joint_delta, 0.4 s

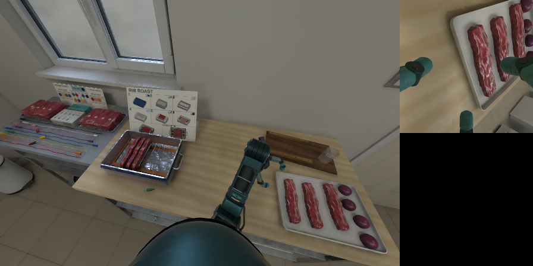R joints 31 23 121 1 -113 108, 412 -301 121, -11 -63 -77, -83 -36 42, 90, tips 0 -53 152, 46 27 152, -46 27 153. Torso joints 604. Base. Head 0 47. Camera 110 0 699, 68 0 -73, 0 -100 0

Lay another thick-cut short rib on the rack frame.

R671594385594539802501t500500500i500500500m500500500 B500500500
